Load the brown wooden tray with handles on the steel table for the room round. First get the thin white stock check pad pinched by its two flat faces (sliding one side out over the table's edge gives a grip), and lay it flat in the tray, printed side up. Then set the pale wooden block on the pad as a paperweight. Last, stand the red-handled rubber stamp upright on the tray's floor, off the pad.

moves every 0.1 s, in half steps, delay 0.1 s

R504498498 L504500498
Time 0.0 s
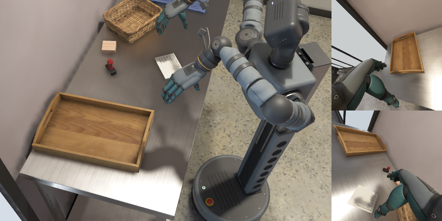C553 R523756552500600500405500468096t515488623i521606624m504606625r487607622l472604602e607721582 L527735450500600500595500531096t515512623i521394624m504394625r487393622l472396602e588691400

R504492498 L504494498
R502480500e496482500 L504480498e498482502
R502464500e498464500 L504464500e498464502
R504458498e498458500 L504456500e496458502
R504462498e498460500 L504462500e496462502
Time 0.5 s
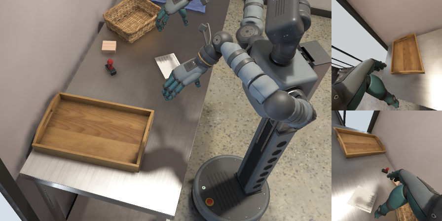C553 R523750552500600500405500468096t515488623i521606624m504606625r487607622l472604602e607717582 L527730450500600500595500531096t515512623i521394624m504394625r487393622l472396602e588687400

R504474498e498470500 L502476498e496472500
L502492498
R502498500
hold
hold
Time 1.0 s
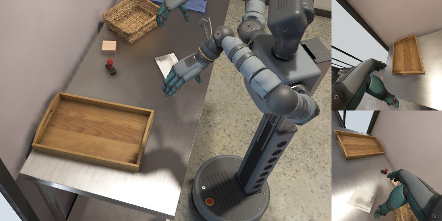C553 R523746552500600500405500468096t515488623i521606624m504606625r487607622l472604602e607710582 L527726450500600500595500531096t515512623i521394624m504394625r487393622l472396602e587681400

hold
Ri500501500
Rt500495498i500507497m500503498r500501499
Rt500487494i500514493m500511494r500507496l500503498
Rt500481488i500520486m500515490r500513492l499509494
Rt500481487i500519485m500520486r500516490l498517486
Rt499488489m500514489r500516488l498518483
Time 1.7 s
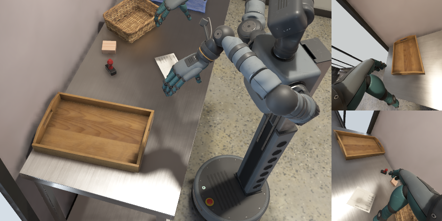C553 R523746552500600500405500468096t515473615i521620617m504618618r487616616l472609599e607711582 L527725450500600500595500531096t515512623i521394624m504394625r487393622l472396602e587681400

Rt500494494m500509493
Rt500498497i500503498m500503497r500507493
Ri500501499
R504506498t500504504i500495504m500495505r500495505l501496505
R502522500498500500500t500510508i500489509m500489509r500489510l502491510
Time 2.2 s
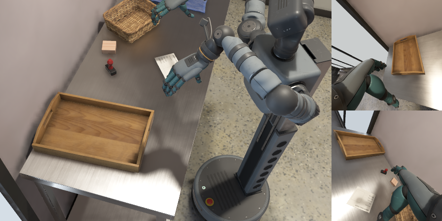C553 R523746552500600500405500468096t515464607i521630607m504630608r487630604l469625584e607711582 L527725450500600500595500531096t515512623i521394624m504394625r487393622l472396602e587681400

R502544504494498501500t500512510i500488510m500488510r500489509l502490510
R501574506492496499500t500510507i500488509m500487509r500488509l501489510
R501596506490496497500t500507504i500494504m500494504r500494504l501495504
R501606506488496497500t500504502i500494503m500494503r500495503l500496503
R499606508488498499500t500504502r500497501
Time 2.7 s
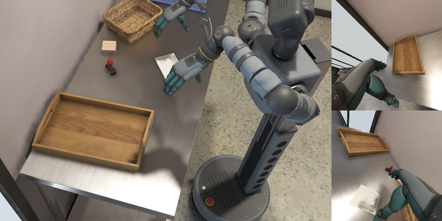C553 R523765553502600492406499466096t515478618i521615619m504615621r487615617l472611597e608713583 L527725450500600500595500531096t515512623i521394624m504394625r487393622l472396602e587681400

R499608508488498499500t500501501m500498501
R501608506488496497500t500504500i500493503m500496501
R501604508490496497500t500496498i500500501m500500501
R501592508492498499500t500504501i500501499m500499500
R502566504494498501500t500512504i500498500m500498500
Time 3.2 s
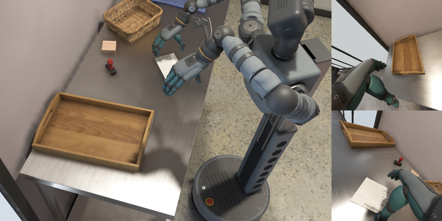C553 R522795555505598481407497463096t515480619i521610622m504611623r487612618l472610598e602721585 L527725450500600500595500531096t515512623i521394624m504394625r487393622l472396602e587681400

R504540502496498500500t500501501i500501500m500501500
R504518500t500502500i500498501m500499500
Rt500494499i500502500m500502500
Rt500497499
Ri500502499
R502498500
hold
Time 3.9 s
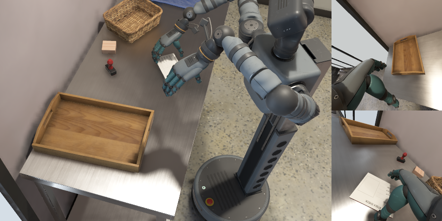C553 R522803556505597478407496462096t515483620i521611621m504612623r487612618l472610598e598725586 L527725450500600500595500531096t515512623i521394624m504394625r487393622l472396602e588681400

R502504498
R502512498
R502522498
R502526498
R504522498
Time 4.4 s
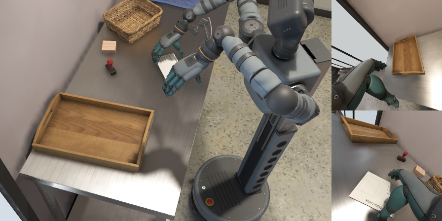C553 R521806556505597478407496463096t515482620i521611621m504612623r487612618l472610598e597726586 L527725450500600500595500531096t515512623i521394624m504394625r487393622l472396602e588681400

R504514500t500501501i500499501m500498501r500499501l500498502
R504508498t500504503i500496503m500495503r500496503l500495504
R502502498i500495503
Rt500505503i500493503m500495502r500495502l501495503
Rt500507502i500494502m500494500r500494501l501495503
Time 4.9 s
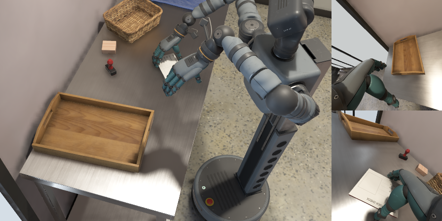C553 R521810556505597478407496463096t515485622i521609623m504608625r487610621l471606601e595728586 L527725450500600500595500531096t515512623i521394624m504394625r487393622l472396602e588681400

Ri500495501m500494500r500494501
Rt500505501i500497501m500495500r500494500l500499501
Rt500497499m500494501r500495500l500498501
Rm500494501r500501500l500496502
Rm500494500r500501500l500496502
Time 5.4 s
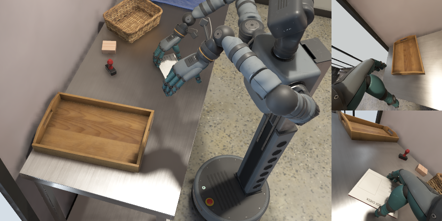C553 R521810556505597478407496463096t515489623i521603625m504603625r487602621l472601604e595728586 L527725450500600500595500531096t515512623i521394624m504394625r487393622l472396602e588681400

Rt500499500m500494500l500495502
Rt500511503i500499500m500499500r500499500l499500500 Lt500499500i500501500m500502500r500502500l500501501
Rt500517504i500497501r500498500 L498502502502504504500t500493501i500507501m500507500r500507500l500505503
Rt500520504i500495501m500498501 L490504505503508508500t500489501i500512501m500512500r500512500l500508504
R510500495500498500500t500516503i500493502m500495501r500497501l500503499 L479510508505514512500t500485501i500514501m500512500r500512500l500508504
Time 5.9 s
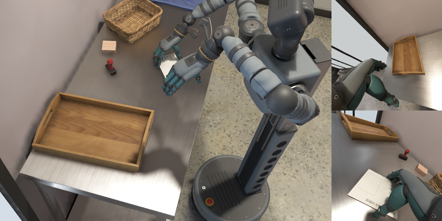C553 R522810556505597478407496463096t515489623i521602625m504602625r487602621l472594607e595728586 L527726450499600500595501530096t515510624i521397625m504396625r487396622l472397603e587682399

R519498490500496500500i500492502m500493501 L467514515510520517500t500487500i500512500m500512500r500512500l501508504
R538498482500490500500 L464518520512524521500t500488500i500511500m500512500r500512500l501507503
R558500476500486500500r500498501 L464520522512526523500t500487500i500511500m500512500r500512500l501510502
R572500473500484500500 L477528526512526523500t500494500i500510500m500511500r500511500l500512501
R577498470500482498500 L493538531513526525500t500496500i500505500m500505500r500505500
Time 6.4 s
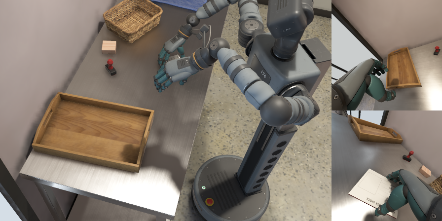C553 R529809552506597478410496456096t516491624i521602626m504602625r487603622l472597606e601727586 L517730456484598510598514512058t515490624i521417626m504416625r488416622l473411609e584688394

R577500468500480498500 L514550539513526525500t500497500i500503500m500504500r500504500l499504500
R575500468500480500500t499513502r501499500 L533560547512528523500l500501500
R575500468500480500500 L543566552512528523500i500503500l500501500
R573500471500480500500 L547568550512526523500t499500500i500501500l500501500e473562487
R566500473500484498500 L547570552512528523500t500499500e467576493
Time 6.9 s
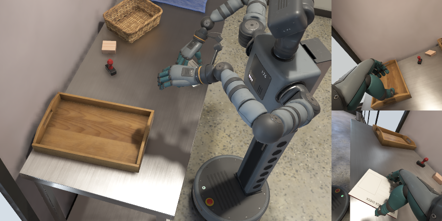C553 R550809544510598480419496441096t515491624i521601626m504602625r488603622l472597606e614725583 L521744468468591528593536489046t515484624i521423626m504423625r488423622l472420609e580700388

R554500478500486498500 L547568552513528525500i500499500e464596500
R537500484500490500500 L545566552513528525500e468606503
R521500490500494500500 L545568552512528523500e477614508
R512500495 L547568552512526523500e487614509
L549568551512526523500e497612514
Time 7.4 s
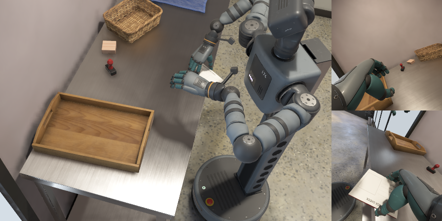C553 R562809539512598481427496432095t515491624i521601626m504602625r488603622l472597606e621723581 L533763483460579547578556472045t515483624i521423626m504423625r488423622l472421609e572726388

L557566549510522521500e504604520
L565564546510520517500e511596525
L569564545510518515500e517590526
L573564545507516513500e519586532
L575562543505514514500e524578536
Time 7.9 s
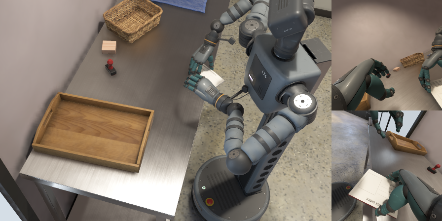C553 R562809539512597481427496432095t515491624i521601626m504602625r488603622l472597606e622723580 L549782498459566563560572464045t515483624i521423626m504423625r488423622l472421609e574754393

L575562543505514514500e526570538
Rr499498500 L575562545507516513500e528566541
L575562545507516513500e542570536
L572560541507514511500e554566533
R502500500500500500500 L566556538505514510500e561560528
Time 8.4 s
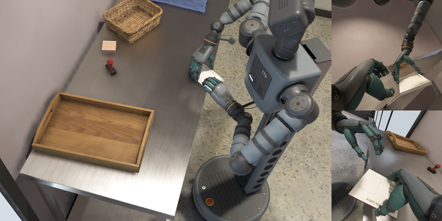C553 R562809539512597481427496432095t515491624i521601626m504602625r487603621l472597606e621723580 L569799511461556573545581462045t515483624i521423626m504423625r488423622l472421609e583775404

Rt499512503i499492502r500497501 L551544529505512510500e554546521
L536530518503508506500e540530516
L519514510e521514508
L506504503500500502500
hold
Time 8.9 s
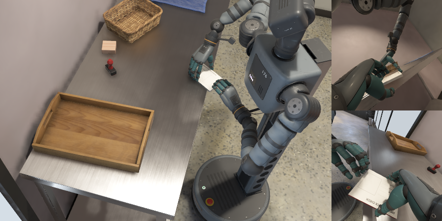C553 R562809539512597481427496432095t515490624i521600626m504602625r487602622l472597606e621723581 L582809518464551578537585461045t515483624i521423626m504423625r488423622l472421609e595786409

hold
hold
hold
L502498496
hold
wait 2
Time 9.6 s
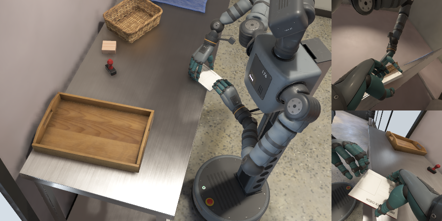C553 R562809539512597481427496432095t515490624i521600626m504602625r487602622l472597606e621723581 L582809518463551578536585461045t515483624i521423626m504423625r488423622l472421609e595786409

Rt500508502i500496501m500496501r500499500 L497502506502502502500i500501500r500503500l500503500
R502498498t500501500i500499500m500499500r500499500 L491506515504502504500t500494499i500504499m500502499r500506500l500506500e504508518
R502496500t500499500i500501500m500501500r500501500l500501500 L488508523511500509500t500498500i500503500m500502500r500502500l500501500e511516529
R502492500t500499500i500502500m500502500r500502500l500502499 L488510525518500514500t500495500i500505500m500505500r500505500l500504500e510518539
R496480498t500499500i500502499m500503500l500502499 L488510525522502520500t500497500i500504500r500504500l500504500e511518549
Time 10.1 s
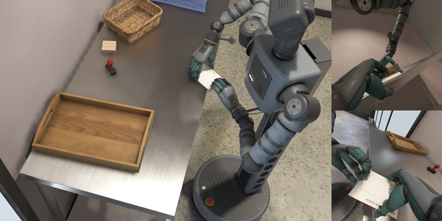C553 R562809540512597481427496432096t515488623i521601626m504602625r487602622l472597606e622723580 L579811522461544581531589466039t515480624i521426625m504425625r488427622l472424609e596788412

R486470499t500498499i500503499m500504500r500504500l500504498 L490510521524500524500t500496500i500505500m500505500r500505500e510514555
R464464502496500498500t500493497i500510496m500508497r500509497l499511493 L494508517522500522500t500496500i500505500m500505500r500505500l500505500e504510556
R440460506494502499500i500509496m500507497 L497504514518500516500i500504500m500505500r500505500l500505500
R418458508494502499500i500509496l500509495 L497502508513500511500t500496500i500505500m500505500r500505500l500505500
R404458510494502499500t500499499 L498502504507500507500t500496500i500505500m500505500r500505500l500506500
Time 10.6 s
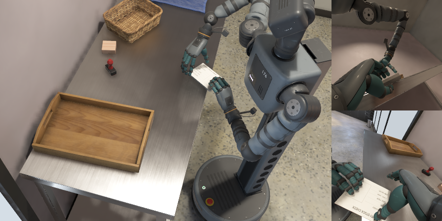C553 R552800541513597478426495433096t515482621i521605624m504611623r487612619l472604602e618722582 L577812528456520587514598485027t515475624i521434625m504433625r488435622l472432609e598791426

R399460510492502499500l500504497 L498502502502500504500t500496500i500505500m500505500r500505500l501506500e511504511
R401460512492504499500t501500499 Lt500496500i500505500m500505500r500505500l501506500e513504505
R403458512492504499500t500500499 Lt500496500i500505500m500505500r500505500l500506500
R403460512494504499500t500504502i500497501m500497501r500496502l500497502 Lt500496500i500505500m500505500r500505500l500506500
R405470516498506502500t499509505i500494502m500491503r500490503l500493505 Lt500496500i500505500m500505500r500501500l500506500
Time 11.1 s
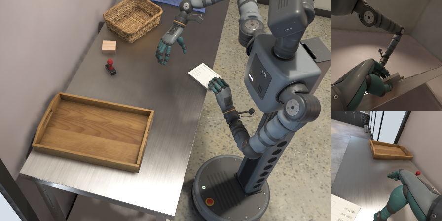C553 R524788544515594471424491435096t516482620i521607624m504612623r487612619l472609599e597726586 L576812529455517588512598487013t515469624i521441625m504440625r487441622l472441610e600791429

R410480521504512504500t500510504i500494501m500488502r500487502l500490506 Lt500495500i500505500m500505500l500505500
R414492527513520505500t500510503i500497500m500489502r500489501l500491505 Lt499495500i500506500m500503500
R419506530519524508500t500508501r500495500l500494503 Lt500496499i500503499m500501499r500502499
R421514534523528510500t500505500m500496500r500497500 Lt501487495i499507497m500504498l501503499
R419516536525530510500t500502500i501504498m500498500 Lt503477491i499511495m500506497r500503499
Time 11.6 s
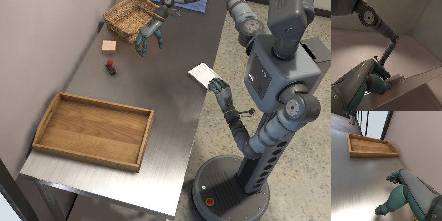C553 R498786552507597478415494447086t515496624i520595627m504598625r487598622l472598606e580728584 L576812529455517588512598487007t515466625i521446626m504443626r487442622l472445610e600791429

R419516534527530509500i501504498 Lt503475490i499513494m500507497r500503499
R421516534527530509500t500501500i501506498 Li499515493m501509496l501503499
R421516534525528510500t500506501m500499500 L502498498r501503499
R419516536525528512500t499500500i500507498 L502492498
R419516536527530511500t500499500i500503498 L502480498t502476490
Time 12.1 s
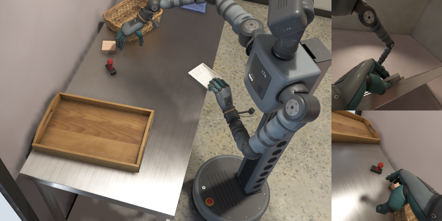C553 R475791563496600500404497472082t515500625i521596627m504596625r487597621l472597606e566731579 L576811529455517588511598487004t516464624i520446625m505445625r488444621l472446610e599791429

R421516534527530509500 L502466500500500498500
R423514532525528510500e432512445 L498456504495500494500
R429514529523524510500t500499500i500503498e433514436 L497448508493500493500
R446508524519518508500i500504498e446514441 L497442510491500491500i500517493
R469508515513512505500t500502500i500508498 L497442510491500491500
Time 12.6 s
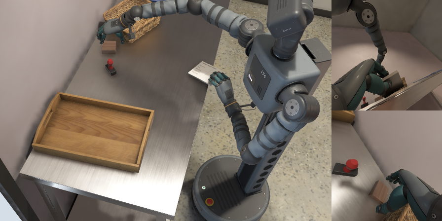C553 R453795572492597523400493496083t515497624i521595627m504596625r487597621l472597606e548734565 L575801530456523587516597483003t517462623i520444626m505445625r488446621l473448609e598791423

R489502509508506503500t500508501i500505499m500498500 L499456508491500493500
Rt500514501i500501500m500496500 L503472506
Rt500497500i500502499m500501500 L502484502
Rt500493499i500500499 L502494500500500500500
Ri500501499 Lt499478491r500501499
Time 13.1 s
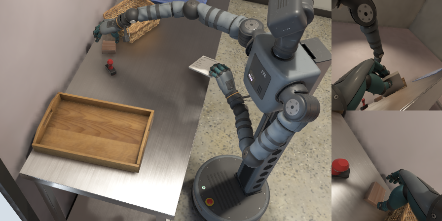C553 R449796574492596528400491500078t515503625i521598626m504594625r487597621l472597606e543736560 L574792532458530586521595477003t517463624i524445626m505445625r488445621l473448609e599790420

hold
hold
hold
Rt500502500i500508498m500499500 Lm500507497l501501500
R508496495t500508501i500505499m500498500 L504500500
R510496495t500514501i500501500m500496500
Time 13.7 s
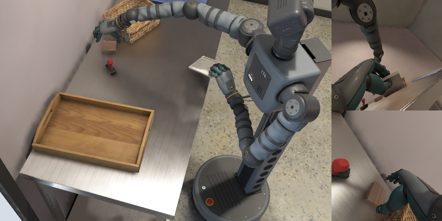C553 R449796574491596528400491499084t515498624i521599626m504596625r487597621l472597606e543736560 L574792532458530585521595477003t517463624i524445626m505445625r488446620l473448609e599790419

Rt500513501i500496501
Rt500493499i500496499m500502500
hold
L500496496i496518492l501501499
L485490487500496498500
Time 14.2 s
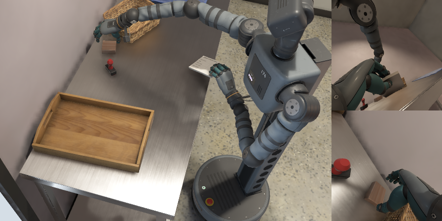C553 R450796574492596528400491499081t515500625i521595626m504596625r487597621l472597606e543736560 L575792532458530586521595477003t517463624i524445626m505445625r488446620l473448609e599790420

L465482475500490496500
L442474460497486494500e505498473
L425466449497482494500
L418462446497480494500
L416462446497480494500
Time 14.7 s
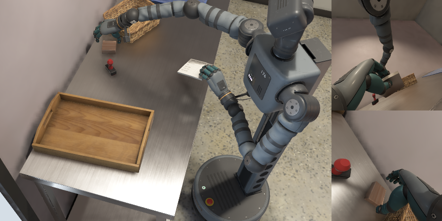C553 R450796574492596528400491499084t515497624i521596625m504596625r487597621l472597606e543736560 L559786522449534579528593478003t517463624i523445626m505445625r488446620l474448609e600790414

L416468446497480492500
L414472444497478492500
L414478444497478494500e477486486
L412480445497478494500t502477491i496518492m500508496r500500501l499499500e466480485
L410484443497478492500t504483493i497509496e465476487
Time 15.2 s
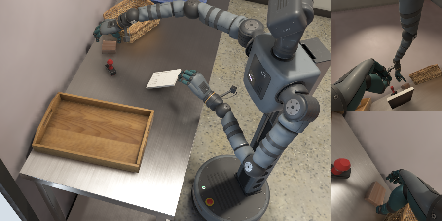C553 R450796574491596528400491499084t515497624i521596625m504596625r487597621l472597606e544736560 L534779507437540567538591482000t513456621i522451624m505448624r488446620l474449608e598787408

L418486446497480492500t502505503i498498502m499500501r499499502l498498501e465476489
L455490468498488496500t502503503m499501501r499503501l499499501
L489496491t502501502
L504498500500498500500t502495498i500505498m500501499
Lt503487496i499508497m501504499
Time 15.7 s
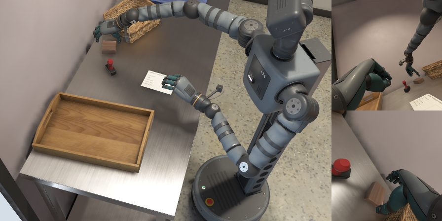C553 R450796574492596528400491499084t515497624i521596625m504596625r487597621l472597606e544736561 L519776498432544559544588485000t513458624i521448626m503449625r487448622l472447609e592783405

Lt502497499i500503499m501502500
Ri500501500m500501500r500501500 L504500498m500501500
R513490491500494500500t500494500i500507500m500506500r500506500l500504498 L513506491498496500500t502503500i500498500m500496500r500496500l499496501
R526480481498488498500t500488498i500512498m500512499r500511499l500509495 L530516483498492500500t501514501i500486501m499483502r500486501l498486501
R543464470496478496500t500486496i500513496m500514497r500514497l500511494 L554528473496486498500t502520501i501478501m500480501r500475501l500477500
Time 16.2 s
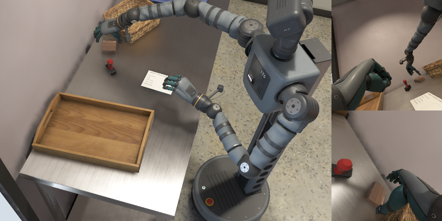C553 R451795573491596527400492496092t515494624i521601625m504600625r487600622l472599605e545735562 L521777497431545557545588485000t514459624i521448626m504447625r487447622l472445610e593783405

R558450458493468493500m500510497l500508495 L572540461494480499500t501522501i500479500m500479500r501480500l500483500
R567450449493462491500t500495497l500505497 L584548451492478499500t500515500i500486499m500489499r501489499e576518480
R573460442491458491500 L586552451492478499500m500493499r500495499l501494499e578512480
R574476440491454491500 L584554451492476499500m500498499e579510484
R574492438491452489500 L584554451490476499500e575504488
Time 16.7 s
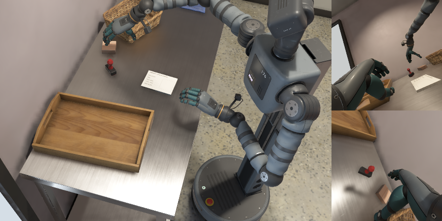C553 R467784560489598518407497464096t515482620i521611621m504612622r487612619l472610598e558730574 L541790485422549539549587489043t515483625i521424626m504424626r488424622l472423610e612788400

R576504438491452489500 L584552451490476499500
R576508438491454489500 L582554452492476499500
R576512438491454489500 L582554452492476499500
R576518440491454489500 L580550454492476499500
R573530442491456489500 L565540463494482499500
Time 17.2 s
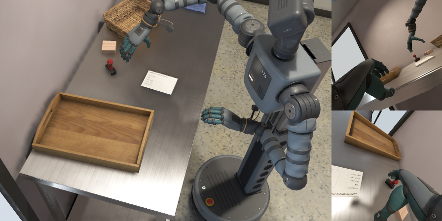C553 R488786543493600507432501427096t515482620i521611621m504612622r487612619l472610598e567730579 L563804470416552516552585493044t515483625i521423626m504423625r487422622l472421609e632787397

R567544445491458489500 L544530474496488498500
R561556450491460491500 L523518486496492500500
R557560452493464493500
R545548463495474494500 L502500500500500500500
R532532475496482496500
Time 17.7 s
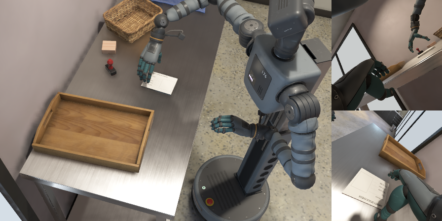C553 R505800529501600499463499407096t515482620i521611621m504612622r487612619l472610598e568731580 L571810466415553507552585495044t515483625i521423626m504423625r487422622l472421609e639786397

R517516486498490498500
R508506495
hold
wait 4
R500498500
hold
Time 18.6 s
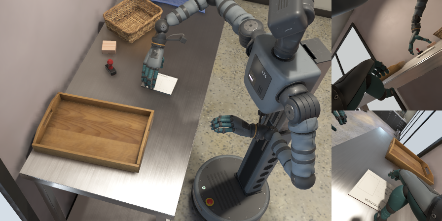C553 R508803527502600497469498405096t515482620i521611621m504612622r487612619l472610598e566732579 L571810466415553508553585495044t515483625i521423626m504423625r487422622l472421609e639786397

hold
hold
R504506498
R504514498
R504520498
R504524498500502500500
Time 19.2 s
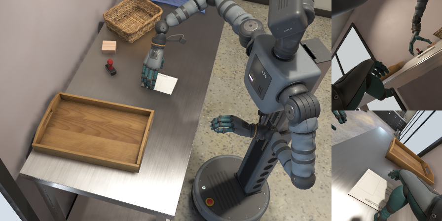C553 R508804527502600497469498405096t515482620i521611621m504612622r487612619l472610598e566732579 L571810466415553508553585495044t515483625i521423626m504423625r487422622l472421609e639786397

R504520498
R504510498t500502501i500496502m500497501r500497502l500493504
R504506498t500504503i500494503m500495503r500495503l500492505
Ri500494503r500495503l500494504
Rt500504502i500495502m500495502r500494501l500499501
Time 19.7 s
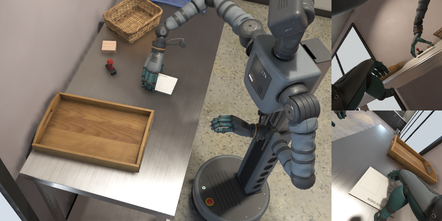C553 R508809526502600497468498405096t515484621i521609623m504610623r487610620l472604602e565733578 L571810466415553508553585495044t515483625i521423626m504423625r487422622l472421609e639786397

Rt500506502i500495501m500494500r500494500l500499501
Ri500496501m500495500r500495500l500498501
Ri500496500m500495500r500495500l500497502
Rt500498499i500498500m500494500r500494500
Rt501500500i500497501m500499500r500494500l500498501
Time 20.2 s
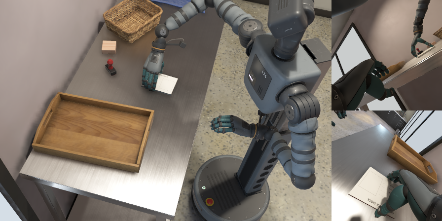C553 R508809526503600497468498405096t515489623i521602625m504603625r487602621l472601604e565733578 L571810466415553508553585495044t515483625i521423626m504423625r487422622l472421609e639786397

Rt500507502i500497501r500497500l500496502
Rt500513504i500494502m500500501
Rm500498500r500497501
R507500489500498500500i500493502m500497501
R514500479i500492501m500496500l500499500
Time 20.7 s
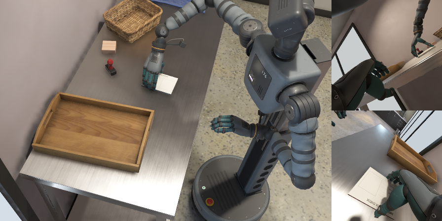C553 R508809526502600497468498405096t515489623i521600626m504601625r487598621l472597606e565733578 L571810466415553508553585495044t515483625i521423626m504423625r487422622l472421609e639786397

R528500457500496500500t500507502i500495500m500498500r500498500
R540502440500492500500
R547502429500490500500t501508502
R547500427500492500500
R547500425500492500500e477500488
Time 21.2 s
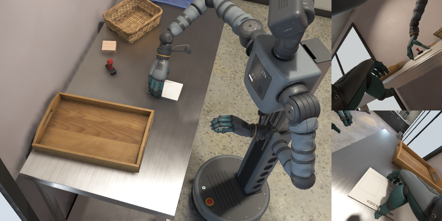C553 R515809514502600498473498404096t515487623i520599625m504600625r487597621l473592608e564734577 L571810465415553508553585495044t515483625i521423626m504423625r487422622l472421609e639786397

R547500427500492500500
R547500427500490500500
R549500425498490498500
R549500425498492498500
R549500427500492500500t501510503
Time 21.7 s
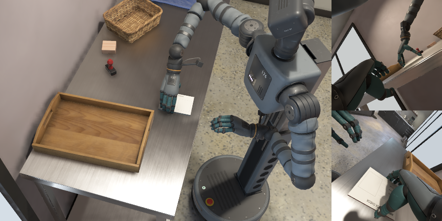C553 R528809494503600498482498402096t515488623i520599625m504600625r487597621l473592608e556735573 L571810465415553508553585495044t515483625i521423626m504423625r487422622l472421609e639786397

R549500427500492500500
R547500427500492500500
R542500434500494500500t500512503i500494501r500498500
R537500444500494500500t500510502i500495501
R528500461t500508502i500496501
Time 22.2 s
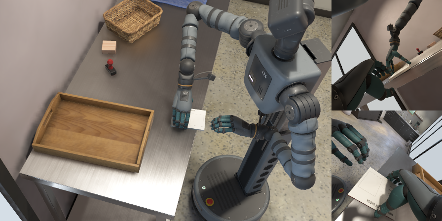C553 R540809474503600498489499401096t516488623i520599625m504600625r487597621l473592608e546741562 L571810465415553508553585495044t515483625i521423626m504423625r487422622l472421609e639786397

R516500478498498500500
R507500491
hold
hold
hold
hold
